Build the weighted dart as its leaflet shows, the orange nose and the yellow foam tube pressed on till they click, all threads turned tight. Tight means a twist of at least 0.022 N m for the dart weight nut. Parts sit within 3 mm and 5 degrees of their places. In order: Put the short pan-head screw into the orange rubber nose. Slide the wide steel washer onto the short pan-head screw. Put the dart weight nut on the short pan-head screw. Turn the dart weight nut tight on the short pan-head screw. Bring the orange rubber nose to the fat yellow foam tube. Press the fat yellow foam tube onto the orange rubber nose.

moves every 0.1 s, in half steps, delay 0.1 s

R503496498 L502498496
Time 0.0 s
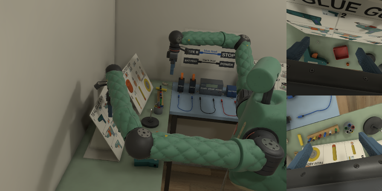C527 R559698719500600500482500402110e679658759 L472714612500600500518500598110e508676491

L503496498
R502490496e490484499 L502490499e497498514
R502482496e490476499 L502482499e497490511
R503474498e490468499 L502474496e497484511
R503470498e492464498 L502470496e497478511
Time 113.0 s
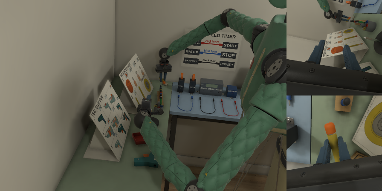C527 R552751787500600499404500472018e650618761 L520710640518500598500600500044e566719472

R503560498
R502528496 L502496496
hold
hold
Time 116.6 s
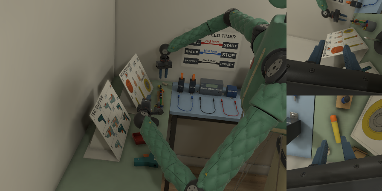C527 R552742788500600500405500470031e656617762 L520710639519500598500600500044e566719472

hold
hold
hold
hold
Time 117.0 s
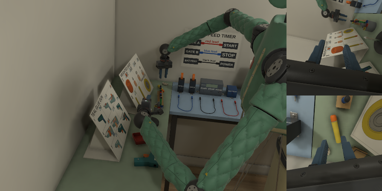C527 R552742788500600500405500470031e657617762 L520710639519500598500600500044e566719472

hold
hold
hold
hold
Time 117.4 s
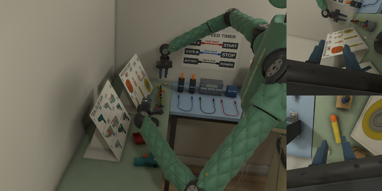C527 R552742788500600500405500470031e657617762 L520710639519500598500600500044e566719472

done
